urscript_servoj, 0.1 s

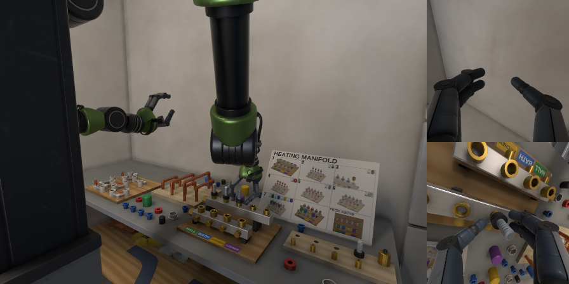R joints -24 21 67 -21 -87 -92, 549 -8 115, -15 29 -95, -43 84 32, 37, tips 0 -28 146, 12 26 147, -12 26 147. L joints 0 -50 142 1 -15 -2, 394 222 479, 88 0 47, 47 0 -88, 44, tips 0 31 145, 12 -30 147, -12 -30 147. Torso joints 840. Base. Camera -195 -395 481, 81 56 -17, 57 -82 0
servoj([-0.4163, 0.3751, 1.1670, -0.3703, -1.5234, -1.6094]) # right
rq_move(181) # right
set_thumb([0.000, -0.028, 0.146]) # right
set_index([0.012, 0.026, 0.147]) # right
set_middle([-0.012, 0.026, 0.147]) # right
servoj([0.0061, -0.8660, 2.4821, 0.0262, -0.2577, -0.0268]) # left
rq_move(165) # left
set_thumb([0.000, 0.031, 0.145]) # left
set_index([0.012, -0.030, 0.147]) # left
set_middle([-0.012, -0.030, 0.147]) # left
set_torso([0.840])
set_base([0.000, 0.000, 0.0000])

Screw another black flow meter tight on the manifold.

servoj([-0.4197, 0.3853, 1.1523, -0.2900, -1.2884, -2.2545]) # right
rq_move(215) # right
set_thumb([0.000, -0.016, 0.146]) # right
set_index([0.012, 0.015, 0.147]) # right
set_middle([-0.012, 0.015, 0.147]) # right
servoj([0.0064, -0.8660, 2.4820, 0.0276, -0.2576, -0.0280]) # left
set_thumb([0.000, 0.032, 0.145]) # left
set_base([0.000, 0.000, 0.0002])
